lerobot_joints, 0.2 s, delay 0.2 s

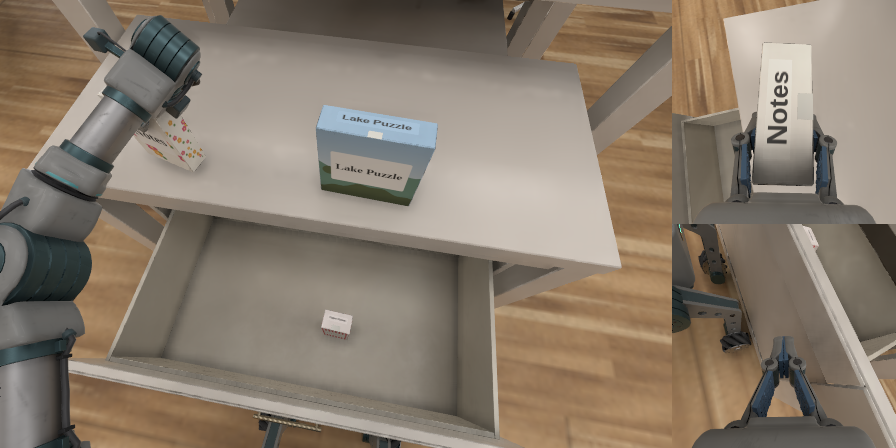R joints -45 35 28 129 -71 38 -125, 244 -311 309, 50 61 -62, 86 -31 40, 0. L joints 133 32 -85 53 -131 105 86, 773 438 665, 15 62 -77, 97 -26 -2, 49. Torso joints 5. Base. Camera 403 10 1111, 41 7 -91, 17 -98 0
{"right_j1.pos": -44.7, "right_j2.pos": 35.3, "right_j3.pos": 28.3, "right_j4.pos": 129.1, "right_j5.pos": -70.7, "right_j6.pos": 37.8, "right_j7.pos": -125.2, "right_grip.pos": 0, "left_j1.pos": 133.5, "left_j2.pos": 31.8, "left_j3.pos": -84.8, "left_j4.pos": 52.9, "left_j5.pos": -130.9, "left_j6.pos": 104.9, "left_j7.pos": 85.7, "left_grip.pos": 51, "t1.pos": 5.2, "forward.pos": 0.0, "left.pos": 0.0, "turn_left.pos": 0.0}

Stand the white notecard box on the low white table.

{"right_j1.pos": -44.7, "right_j2.pos": 35.3, "right_j3.pos": 28.3, "right_j4.pos": 129.1, "right_j5.pos": -70.6, "right_j6.pos": 37.9, "right_j7.pos": -125.4, "right_grip.pos": 0, "left_j1.pos": 132.2, "left_j2.pos": 30.5, "left_j3.pos": -85.2, "left_j4.pos": 50.6, "left_j5.pos": -131.7, "left_j6.pos": 102.5, "left_j7.pos": 85.9, "left_grip.pos": 48, "t1.pos": 5.4, "forward.pos": 0.0, "left.pos": 0.0, "turn_left.pos": 0.0}
